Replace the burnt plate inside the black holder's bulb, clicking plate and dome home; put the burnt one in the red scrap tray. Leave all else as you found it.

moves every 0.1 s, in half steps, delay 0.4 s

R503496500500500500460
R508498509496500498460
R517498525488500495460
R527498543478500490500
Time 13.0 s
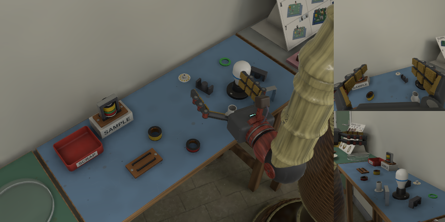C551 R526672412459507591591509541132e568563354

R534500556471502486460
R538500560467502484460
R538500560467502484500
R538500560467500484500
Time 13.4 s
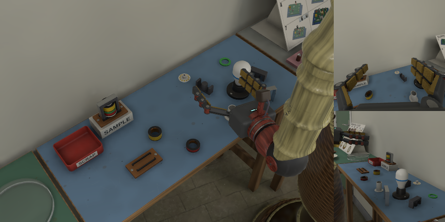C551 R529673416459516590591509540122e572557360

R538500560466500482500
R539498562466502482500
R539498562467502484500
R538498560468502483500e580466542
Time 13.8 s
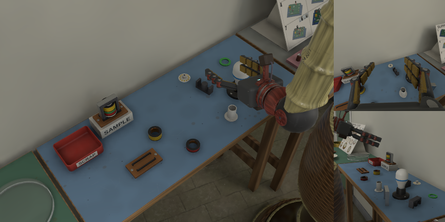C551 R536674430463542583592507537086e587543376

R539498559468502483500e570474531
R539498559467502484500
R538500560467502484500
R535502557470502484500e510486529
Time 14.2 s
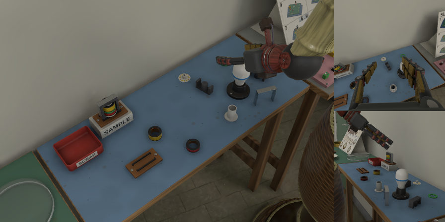C551 R544674443471565570594504535082e606533387

R532502554473502484500
R525504540479500489500
R514510522489500494500
R509508508
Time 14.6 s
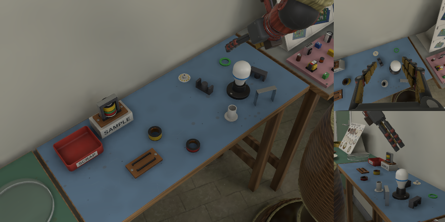C551 R551675456480583552594502533082e614528393

hold
hold
R503498500500500500500
hold
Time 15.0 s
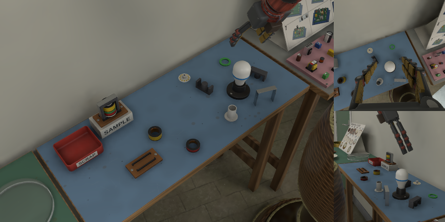C551 R554677462485589542594500533082e612526399

hold
hold
hold
hold
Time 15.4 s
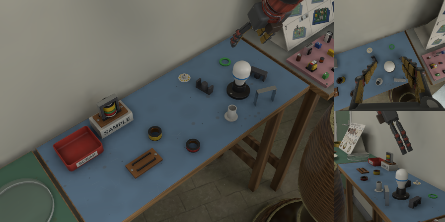C551 R554677462485589543594500533082e611527399

hold
R504496499
R507494499
hold
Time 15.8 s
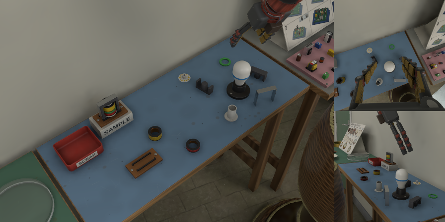C551 R554677462485589543594500533082e611527399

hold
hold
R500512500
R500528500
R501548499
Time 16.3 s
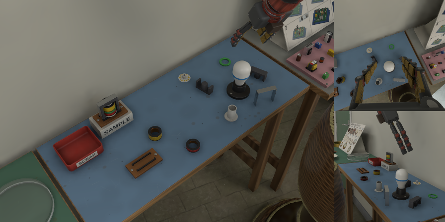C551 R555677462485589543594500533082e612526398

R500560497500500500488
R503570497
R501570499
R503562497
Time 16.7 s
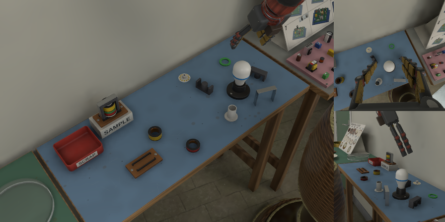C551 R555681462485589543594500533082e608530401

R503548497
R503532500
R503520500
R503508500
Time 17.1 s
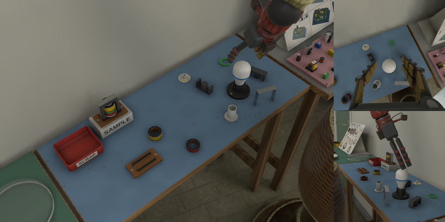C551 R554697462486589543595500533077e601541406

hold
hold
R503498500500500500472
hold
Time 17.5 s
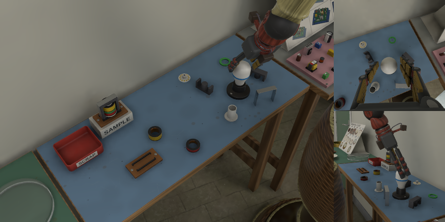C551 R554704462486589543594500533070e599545407

hold
hold
hold
hold
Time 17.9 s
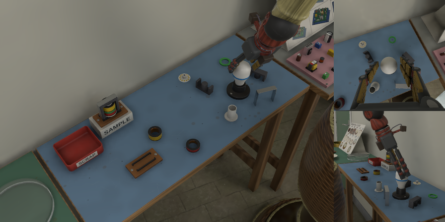C551 R555704462486589543594500533070e599546407

hold
hold
hold
hold
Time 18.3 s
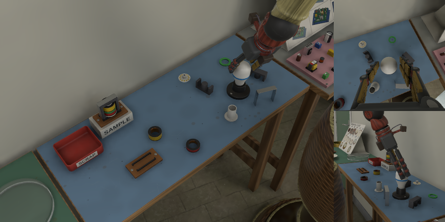C551 R554704462486589543594500533060e599546407

hold
hold
hold
hold
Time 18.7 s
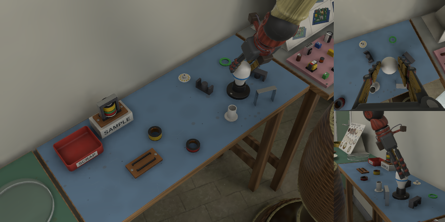C551 R554704461485589543594500533055e599545407

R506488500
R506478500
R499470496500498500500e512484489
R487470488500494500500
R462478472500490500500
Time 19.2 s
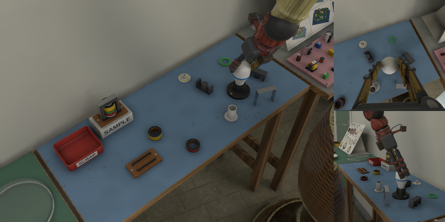C551 R554703462485589543594500533054e600545407

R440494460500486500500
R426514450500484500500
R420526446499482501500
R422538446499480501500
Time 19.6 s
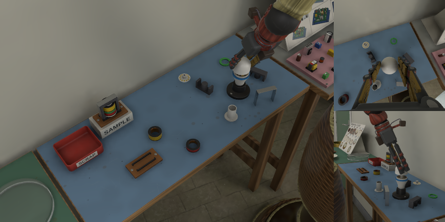C551 R551698459484589542593500537056e601541404

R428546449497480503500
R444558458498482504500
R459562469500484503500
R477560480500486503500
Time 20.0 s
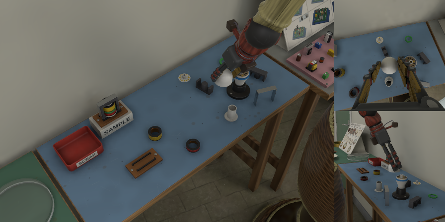C551 R534704448480589540588498548055e589546402

R488550489499490501500
R497538497499494501500
R503528500499496501500
R503520500
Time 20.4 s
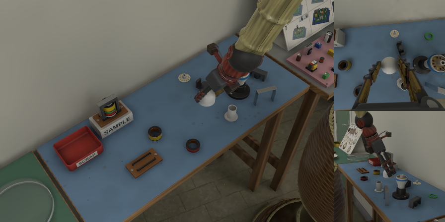C551 R524717441475589538582499558054e581558401

R503514500
R503506500
R504502499500500500517
hold
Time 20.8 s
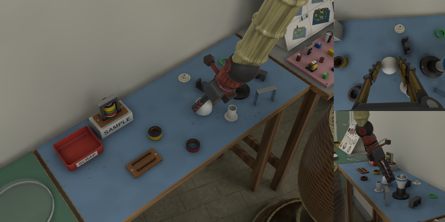C551 R523725440473589536580500560054e580565402

R503496500
hold
hold
hold
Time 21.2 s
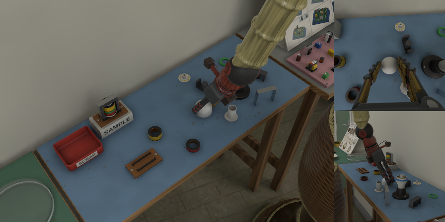C551 R523726440473589536580500560054e580566402

hold
hold
R503482500
R503464500
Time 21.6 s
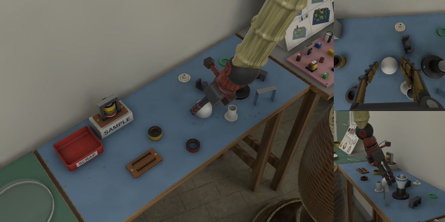C551 R523726440473589536580500560072e580566402

R507442502499504501500
R515430508496510498460
R531428520490514495460
R548436533486518491460
R549454534484516491500
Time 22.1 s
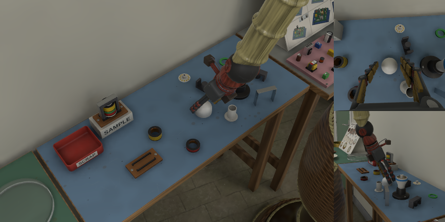C551 R523721440473589536580500560072e582560401

R542472529484510491500e491462538
R538482525486508491462
R537478523488508492500
R540484521488508492500
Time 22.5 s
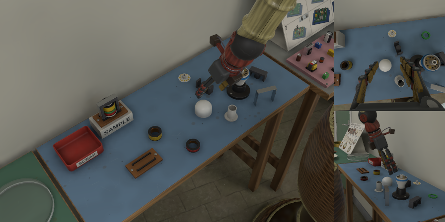C551 R530707445480593531586501551071e584545406

R536488522489506494500
R536488522489506494500
R536486522488508492500
R541484525485508492500
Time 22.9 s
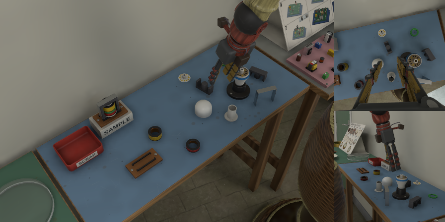C551 R537702450487597522589501546040e584538413

R550484533482510492500
R552488534482510492500
R544498528484508491500
R529508517489506494500
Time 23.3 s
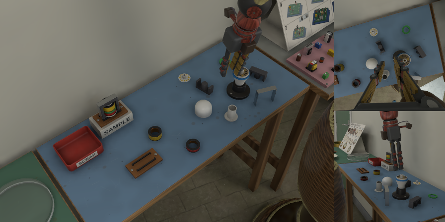C551 R544700455493599514591501541030e588536418

R514516506
R504514502499500499500
hold
hold
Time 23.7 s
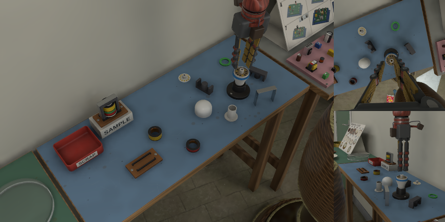C551 R554699462499600501594501534030e592538424

R504496499
hold
hold
hold
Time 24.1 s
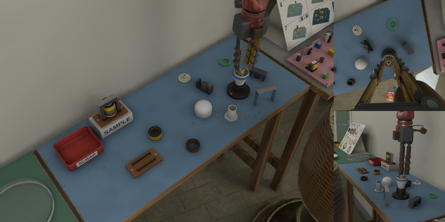C551 R554702462500600500594500534030e590539426

R501500499500500500496
R503502497
R503504497
R504504499
R503506500
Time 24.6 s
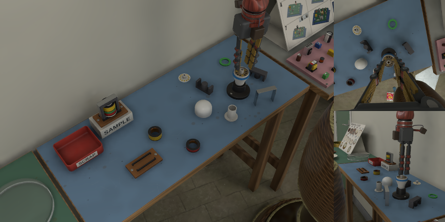C551 R554702462500600500594500534030e590539426

R503506500
R503506500
R503504500
R503504500
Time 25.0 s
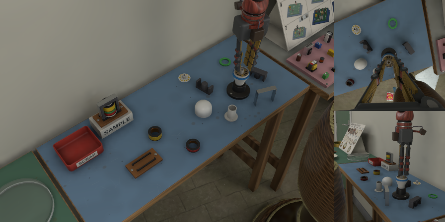C551 R554703462500600500594500534026e589540427

R503504500
R501504499
R501502499
R503502500
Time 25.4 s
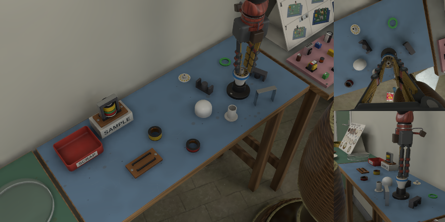C551 R554705462500600500594500534026e588541428

R503502500
R503496500
hold
R503498500
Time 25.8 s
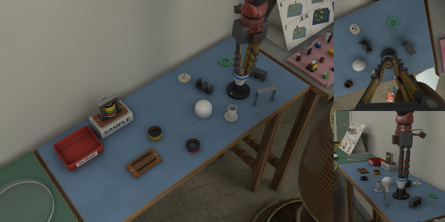C551 R554706462500600500594500534026e588542429

hold
hold
hold
hold
R503496500
R503496500500500500474
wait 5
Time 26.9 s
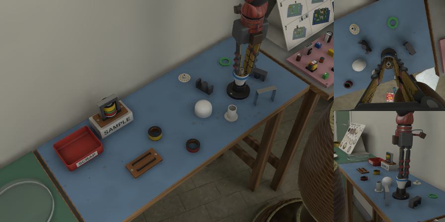C551 R554706462500600500594500534026e588542429

hold
hold
hold
hold
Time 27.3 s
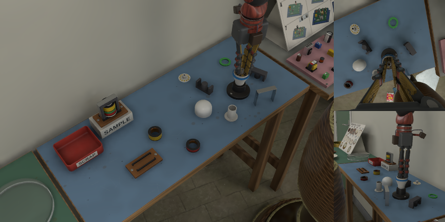C551 R554706462500600500594500534012e588542429

hold
hold
hold
hold
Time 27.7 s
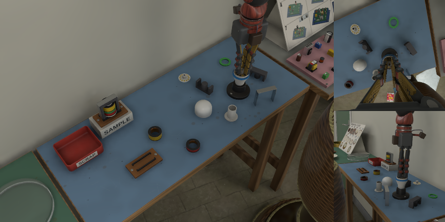C551 R554706462500600500594500534010e588542429

R508486500
R508474500
R503460497503498503500
R492452494504496504500
R459450481507490505500
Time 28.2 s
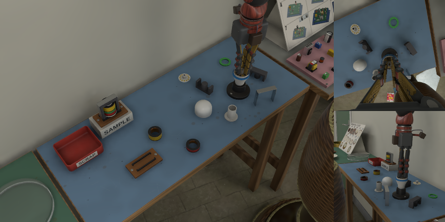C551 R554706462500600500594500534010e588541428

R428456467511486506500
R409470458512484508500
R402482453511484509500
R401492452509484510500
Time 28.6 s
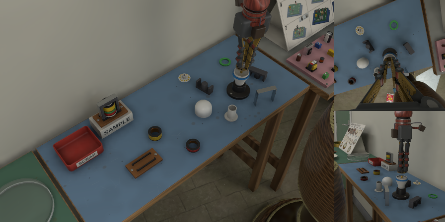C551 R551697460497600503593501537010e592536421

R399494453511482512500
R399496453511482512500
R398496451511484512500
R401496452512484511500
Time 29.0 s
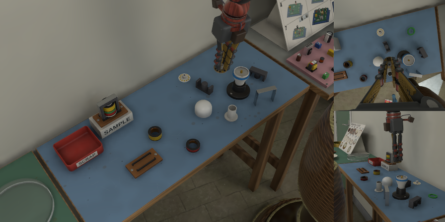C551 R530693451492599512588502548010e586536412

R401496452512482511500
R401496452512482511500
R401496452511484512500
R399496453511484512500
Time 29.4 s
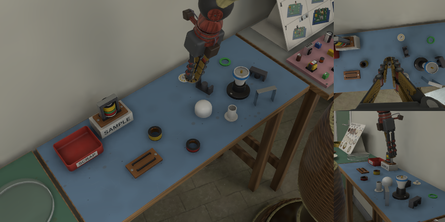C551 R508693441483597519581503559010e577539405

R399496453512482511500
R399496453512482511500
R399494453512484511500
R401494452509484510500
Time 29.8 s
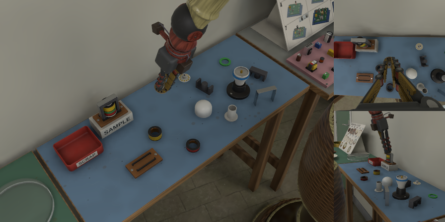C551 R485693430474593525573502569010e568544398

R399494453508484509500
R401496454505488506500
R401498454503490503500
R402506453499490501500
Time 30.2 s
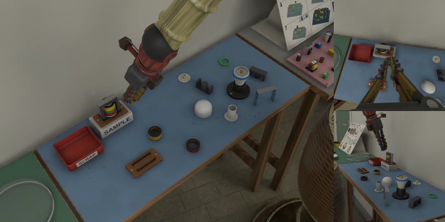C551 R463693420465589529564500577010e558550391

R408520456499492501500
R421542463499492501500
R441558472499492501500
R465564485499492501500
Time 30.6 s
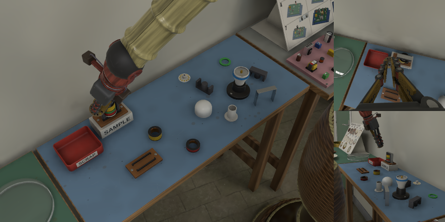C551 R441694410462588528557499582010e548561387

R486556494500494503500
R499542499500496503500
R503526500
R504512502
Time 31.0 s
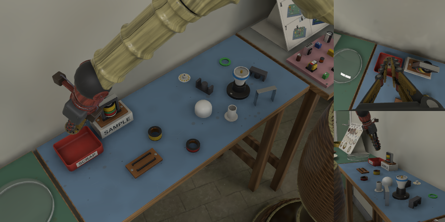C551 R427706403461589525553499585010e537575384

hold
hold
hold
hold
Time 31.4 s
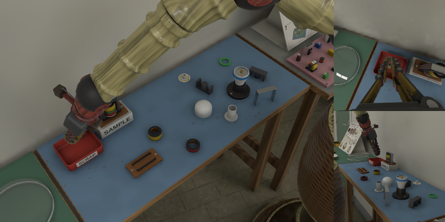C551 R427713403460588524551500586010e535580384

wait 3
R507506502
R508520503
R508534503
R504538502
R503534500
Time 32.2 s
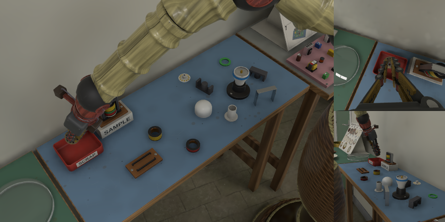C551 R427713403460588524551500586010e535580385

R503524500
R506516500
R506512500
hold
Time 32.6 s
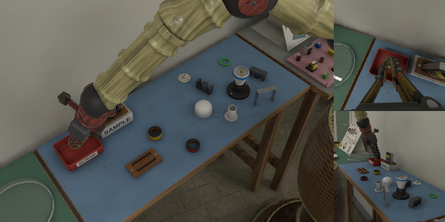C551 R427722404460588524551500586010e532585385

R503498500500500500520
hold
R504496499
hold
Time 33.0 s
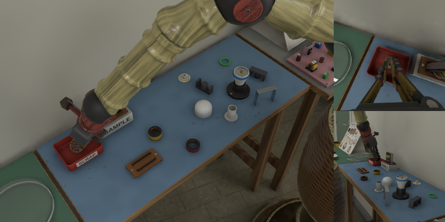C551 R428725404460588524551500586010e531587385

hold
hold
hold
hold
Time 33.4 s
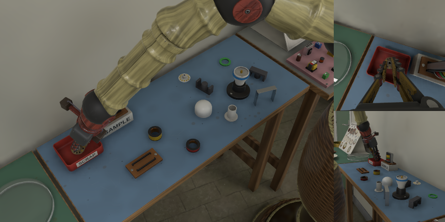C551 R427725404460588524551500586022e531587385

R503480500
R504460502500502500500
R506442500500510500500
R508438500500522500500
R508434503501530501500
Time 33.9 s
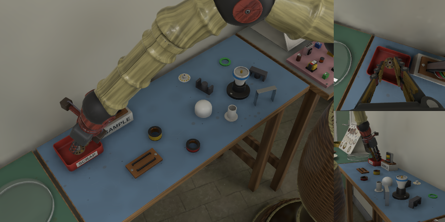C551 R428725404460588524551500586030e531587385

R512436508501534501500
R516436515501536501500
R522438518503538500500
R527444524503538500500
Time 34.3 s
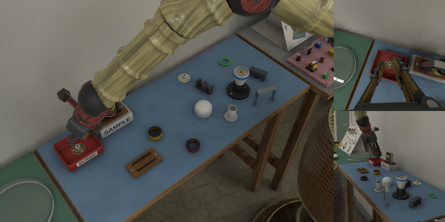C551 R428713404462588528560500580030e535580383

R534452529501538501500
R542464535501538501500
R546470540503536500500
R547482544503536500500
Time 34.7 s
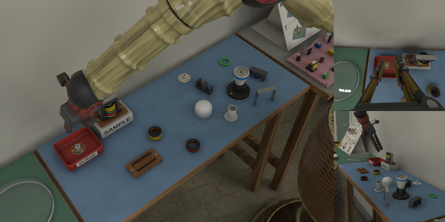C551 R431701407470587539579500561030e538574381

R548490545501536501500
R555496550496534501500
R563496556491530502500
R574496565489528502500
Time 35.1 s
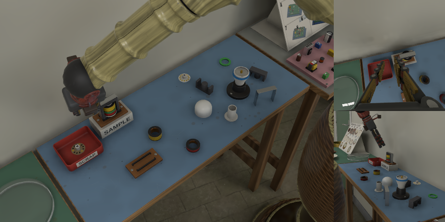C551 R439694415481587546593500538030e540571383

R579496571486530505500
R582496574483532505500
R582496574484532503500
R582498574484532503500
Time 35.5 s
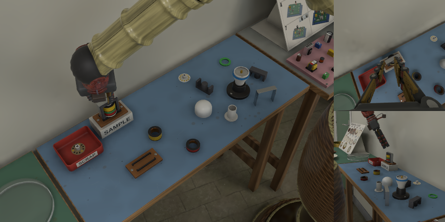C551 R451694426491588546599503515030e544566390

R582498571484532503500
R582496574484532503500
R582496574484532503500
R582498574483532505500
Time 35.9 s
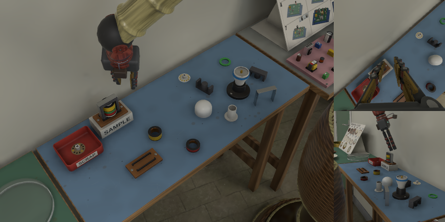C551 R468694442497593537599507491030e551559401

R582498574484532506500
R581506573486532505500
R578516570484530503500
R569540562484530503500
